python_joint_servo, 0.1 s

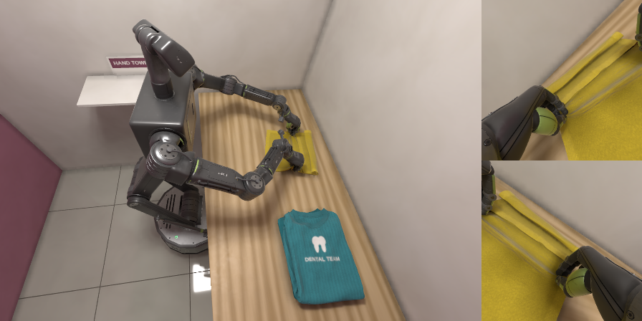R joints 64 7 -86 66 30 -61 73, 598 31 33, 3 5 -100, 100 1 3, 0, tips 15 44 122, 20 59 126, 5 56 125, -13 51 122, -27 52 110. L joints 46 36 -49 72 46 -50 18, 623 257 32, 3 -5 -100, -99 16 -3, 0, tips 14 -47 121, 22 -58 125, 3 -54 124, -12 -51 121, -28 -53 109. Torso joints 462. Base. Camera 233 -625 1020, 7 56 -82, 100 -2 7
right.servo_j([1.122, 0.116, -1.504, 1.144, 0.525, -1.073, 1.276])
right.gripper.move(0.000)
right.move_thumb(0.015, 0.044, 0.122)
right.move_index(0.020, 0.059, 0.126)
right.move_middle(0.005, 0.056, 0.125)
right.move_ring(-0.013, 0.051, 0.122)
right.move_little(-0.027, 0.052, 0.110)
left.servo_j([0.799, 0.636, -0.855, 1.248, 0.802, -0.872, 0.308])
left.gripper.move(0.000)
left.move_thumb(0.014, -0.047, 0.121)
left.move_index(0.022, -0.058, 0.125)
left.move_middle(0.003, -0.054, 0.124)
left.move_ring(-0.012, -0.051, 0.121)
left.move_little(-0.028, -0.053, 0.109)
torso.move(0.462)
base.move(0.000, 0.000, 0.000)

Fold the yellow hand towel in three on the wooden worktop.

right.servo_j([1.131, 0.119, -1.497, 1.157, 0.533, -1.087, 1.270])
right.move_thumb(0.021, 0.077, 0.101)
right.move_index(0.019, 0.033, 0.114)
right.move_middle(0.005, 0.043, 0.119)
right.move_ring(-0.013, 0.050, 0.122)
left.servo_j([0.807, 0.641, -0.852, 1.260, 0.805, -0.889, 0.312])
left.move_thumb(0.021, -0.078, 0.101)
left.move_index(0.020, -0.034, 0.114)
left.move_middle(0.004, -0.044, 0.119)
left.move_little(-0.028, -0.052, 0.109)
